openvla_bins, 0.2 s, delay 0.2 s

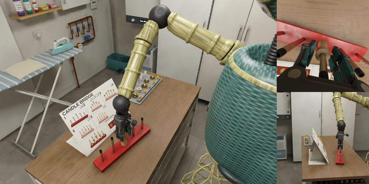R -84 242 1070, 0 80 59, -68 44 -59, 48. Base. Camera 947, -1 -80 -60

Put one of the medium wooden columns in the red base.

128 118 121 128 128 128 109 128 128 128
